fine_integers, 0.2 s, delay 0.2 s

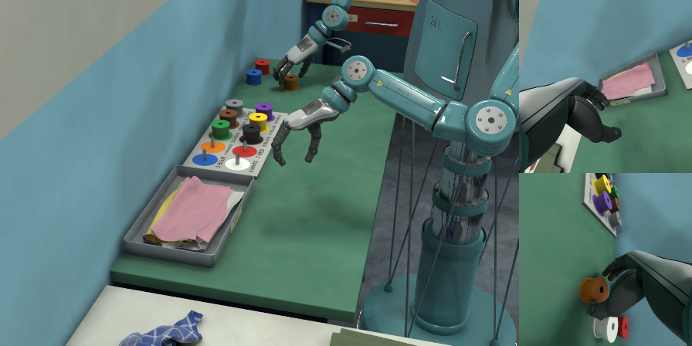R 260 -543 37, 9 -40 -91, 98 21 0, 64, tips 15 7 124, 22 86 125, 4 86 125. L 554 108 147, 13 0 -99, -99 5 -13, 50, tips 15 -15 124, 21 -79 125, 4 -79 125. Base. Camera 1188 1389 917, -34 -80 -49, -92 38 2
25970,-54256,3699,17514,21726,-3712,6391,1507,716,12431,2163,8589,12525,430,8626,12482,55440,10845,14746,-20951,22049,-1416,4963,1459,-1460,12435,2120,-7912,12539,412,-7933,12543,0,0,0

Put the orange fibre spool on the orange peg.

25946,-54250,2381,17518,21723,-3743,6445,1511,750,12430,2155,8533,12524,431,8647,12485,55459,10866,14773,-20949,22048,-1420,5007,1473,-1432,12435,2115,-7916,12541,416,-7919,12540,-2,1,-1
